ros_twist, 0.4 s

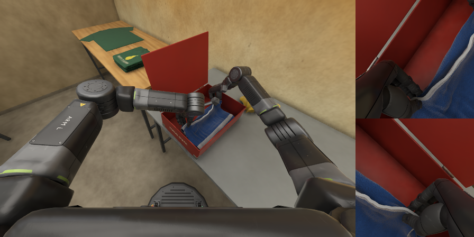R 595 -225 79, -13 -14 -98, 66 72 -19, 1, tips 24 34 124, 22 53 127, 5 47 126, -13 47 121, -28 50 109. L 440 -54 81, -18 -7 -98, -92 -33 19, 2, tips 10 -32 124, 21 -47 125, 3 -50 127, -13 -49 123, -27 -49 110. Base. Head 0 52. Camera 80 -2 600, 60 0 -80, 0 -100 0

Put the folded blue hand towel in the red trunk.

right_twist: {linear: {x: 0.035, y: 0.028, z: -0.050}, angular: {x: -0.05, y: 0.04, z: 0.00}}
right_gripper: {position: 0.000}
right_thumb: {thumb_x: 0.000, thumb_y: 0.000, thumb_z: 0.000}
right_index: {index_x: 0.000, index_y: 0.000, index_z: 0.000}
right_middle: {middle_x: 0.000, middle_y: 0.000, middle_z: 0.000}
right_ring: {ring_x: 0.000, ring_y: 0.000, ring_z: 0.000}
right_little: {little_x: 0.000, little_y: 0.000, little_z: 0.000}
left_twist: {linear: {x: 0.040, y: 0.034, z: -0.050}, angular: {x: -0.01, y: 0.07, z: 0.00}}
left_gripper: {position: 0.000}
left_thumb: {thumb_x: 0.000, thumb_y: 0.000, thumb_z: 0.000}
left_index: {index_x: 0.000, index_y: 0.000, index_z: 0.000}
left_middle: {middle_x: 0.000, middle_y: 0.000, middle_z: 0.000}
left_ring: {ring_x: 0.000, ring_y: 0.000, ring_z: 0.000}
left_little: {little_x: 0.000, little_y: 0.000, little_z: 0.000}
cmd_vel: {linear: {x: 0.000, y: 0.000}, angular: {z: 0.000}}
head: {pan: 0.00, tilt: 0.00}
